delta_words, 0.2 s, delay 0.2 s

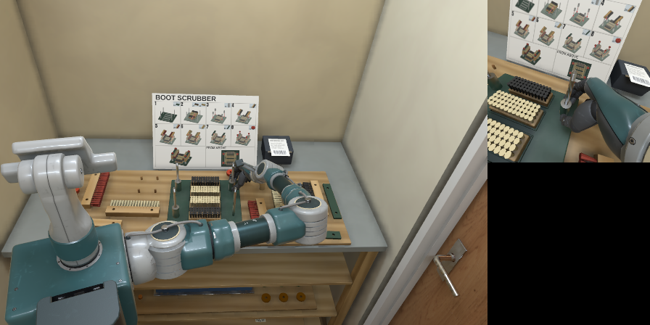R 29 941 995, -47 88 2, -7 -6 100, 29, tips 14 26 124, 24 71 125, 6 70 125, -10 42 59, -22 41 53. Base. Camera 996, 5 64 77, 100 -7 0

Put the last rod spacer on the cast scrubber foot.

R up 23 away 1 open 3t500497501i500499500m500501500r500499506l500499506 B500500500
